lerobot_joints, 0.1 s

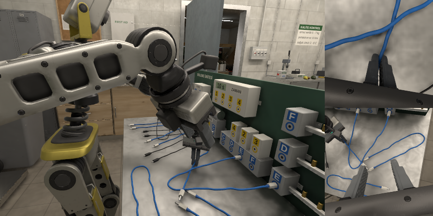R joints 114 114 -101 129 -85 70 -9, 342 -394 286, 53 25 -81, 42 -91 0, 45. L joints 67 -18 -96 33 -99 71 -71, 469 -114 15, -5 -7 -100, -83 56 0, 4. Torso joints 473. Base. Camera 198 -696 445, 20 94 -29, 98 -20 1
{"right_j1.pos": 114.2, "right_j2.pos": 113.8, "right_j3.pos": -100.7, "right_j4.pos": 128.9, "right_j5.pos": -84.7, "right_j6.pos": 69.7, "right_j7.pos": -9.2, "right_grip.pos": 41, "left_j1.pos": 66.7, "left_j2.pos": -18.2, "left_j3.pos": -96.2, "left_j4.pos": 32.7, "left_j5.pos": -98.7, "left_j6.pos": 70.7, "left_j7.pos": -71.4, "left_grip.pos": 4, "t1.pos": 472.8, "forward.pos": 0.0, "left.pos": 0.0, "turn_left.pos": 0.0}

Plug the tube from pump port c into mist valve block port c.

{"right_j1.pos": 114.2, "right_j2.pos": 113.7, "right_j3.pos": -100.7, "right_j4.pos": 128.9, "right_j5.pos": -84.7, "right_j6.pos": 69.7, "right_j7.pos": -9.1, "right_grip.pos": 41, "left_j1.pos": 68.2, "left_j2.pos": -10.4, "left_j3.pos": -96.5, "left_j4.pos": 44.7, "left_j5.pos": -99.5, "left_j6.pos": 71.1, "left_j7.pos": -62.5, "left_grip.pos": 0, "t1.pos": 472.8, "forward.pos": -0.1, "left.pos": 0.0, "turn_left.pos": 0.0}
